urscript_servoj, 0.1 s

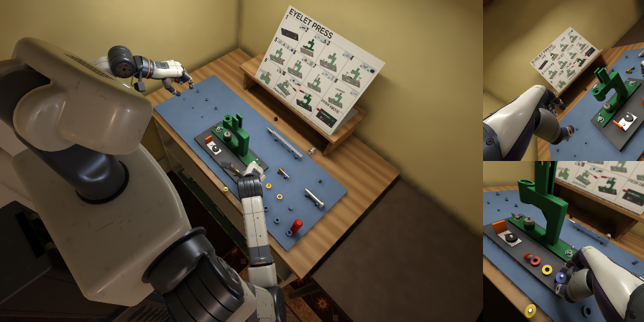R joints 15 19 -52 110 12 -65 51, 427 43 52, -10 34 -94, 97 24 -2, 10, tips 15 29 124, 16 63 125, 7 45 63, -10 42 56, -22 42 51. L joints -39 56 42 134 71 -50 -1, 418 361 272, 31 -12 -94, -89 32 -34, 22, tips 15 -22 125, 15 -72 126, 6 -44 74, -10 -40 66, -22 -39 59. Torso joints 746. Base. Camera 71 -276 961, 38 35 -86, 74 -67 5
servoj([0.2621, 0.3285, -0.9047, 1.9231, 0.2042, -1.1294, 0.8932]) # right
rq_move(228) # right
set_thumb([0.015, 0.029, 0.124]) # right
set_index([0.016, 0.063, 0.125]) # right
set_middle([0.007, 0.045, 0.063]) # right
set_ring([-0.010, 0.042, 0.056]) # right
set_little([-0.022, 0.042, 0.051]) # right
servoj([-0.6735, 0.9831, 0.7296, 2.3410, 1.2348, -0.8651, -0.0144]) # left
rq_move(198) # left
set_thumb([0.015, -0.022, 0.125]) # left
set_index([0.015, -0.072, 0.126]) # left
set_middle([0.006, -0.044, 0.074]) # left
set_ring([-0.010, -0.040, 0.066]) # left
set_little([-0.022, -0.039, 0.059]) # left
set_torso([0.746])
set_base([0.000, 0.000, 0.0000])

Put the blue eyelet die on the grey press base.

servoj([0.2624, 0.3287, -0.9044, 1.9245, 0.2047, -1.1305, 0.8933]) # right
rq_move(225) # right
set_thumb([0.015, 0.027, 0.124]) # right
set_index([0.016, 0.065, 0.125]) # right
set_ring([-0.011, 0.042, 0.056]) # right
set_little([-0.021, 0.042, 0.051]) # right
servoj([-0.6737, 0.9821, 0.7298, 2.3410, 1.2354, -0.8644, -0.0155]) # left
rq_move(206) # left
set_thumb([0.015, -0.024, 0.125]) # left
set_index([0.015, -0.070, 0.126]) # left
set_little([-0.021, -0.039, 0.059]) # left
set_base([0.000, 0.000, 0.0003])
